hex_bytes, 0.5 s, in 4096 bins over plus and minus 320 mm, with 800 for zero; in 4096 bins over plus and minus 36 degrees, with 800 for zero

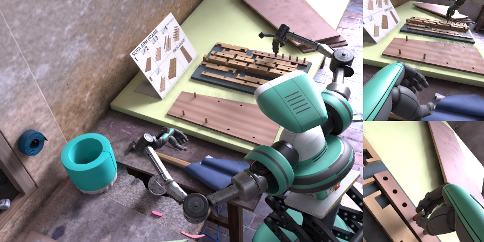R 368 1338 1788, 0 100 0, 11 0 99, 0, tips 15 39 124, 24 57 126, 7 50 125, -10 40 65, -21 39 59. L -142 1273 1105, 66 75 -4, -4 -1 -100, 31, tips 15 -24 124, 22 -70 126, 4 -70 125, -13 -71 121, -27 -72 109. Base. Camera 1445, -9 71 70, 99 12 0

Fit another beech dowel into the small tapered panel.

95F67F6F8800800800FFF8007F88057FB7F17FF8007F97FE8008037F17FE8017F0800800800800800800ABF800800800800800800800800800800800800800800800800800800
